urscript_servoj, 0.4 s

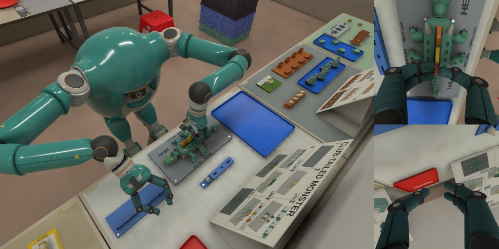R joints 97 91 -55 123 61 -57 -12, 611 -236 132, 74 19 -64, 3 95 31, 29, tips 0 -23 146, 12 23 146, -12 22 146. L joints 116 49 -64 107 -85 97 -95, 466 42 67, 1 -2 -100, -100 -1 -1, 5, tips 0 11 129, 12 -11 131, -12 -11 131. Torso joints 332. Base. Camera 795 -324 777, -44 42 -79, 67 74 3
servoj([1.6853, 1.5804, -0.9617, 2.1459, 1.0668, -1.0005, -0.2021]) # right
rq_move(197) # right
set_thumb([0.000, -0.023, 0.146]) # right
set_index([0.012, 0.023, 0.146]) # right
set_middle([-0.012, 0.022, 0.146]) # right
servoj([2.0239, 0.8625, -1.1236, 1.8695, -1.4793, 1.6979, -1.6633]) # left
rq_move(244) # left
set_thumb([0.000, 0.011, 0.129]) # left
set_index([0.012, -0.011, 0.131]) # left
set_middle([-0.012, -0.011, 0.131]) # left
set_torso([0.332])
set_base([0.000, 0.000, 0.0000])

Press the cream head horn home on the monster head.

set_thumb([0.000, -0.023, 0.145]) # right
servoj([2.1267, 0.7780, -1.1059, 1.6399, -1.4463, 1.7785, -1.7806]) # left
rq_move(212) # left
set_thumb([0.000, 0.019, 0.129]) # left
set_index([0.012, -0.019, 0.131]) # left
set_middle([-0.012, -0.019, 0.131]) # left
